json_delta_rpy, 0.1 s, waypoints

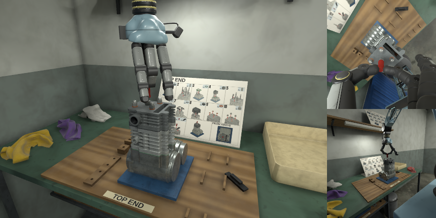R 626 -125 326, 1 1 -100, -70 -71 -1, 9, tips 0 -18 158, 30 98 175, 0 14 160, -30 109 170. Base. Camera 204 -407 442, 82 45 -35, 48 -88 -1

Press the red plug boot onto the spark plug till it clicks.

{"arm": {"position": {"x": -0.6, "y": 0.7, "z": -8.4}, "rotation": {"roll": -0.3, "pitch": 0.0, "yaw": 0.5}, "grip": 0.00, "thumb": {"thumb_x": 0.0, "thumb_y": 13.5, "thumb_z": -8.0}, "index": {"index_x": 0.0, "index_y": -2.2, "index_z": 1.2}, "middle": {"middle_x": 0.0, "middle_y": -21.6, "middle_z": -12.9}, "ring": {"ring_x": 0.0, "ring_y": -0.9, "ring_z": -0.4}}}
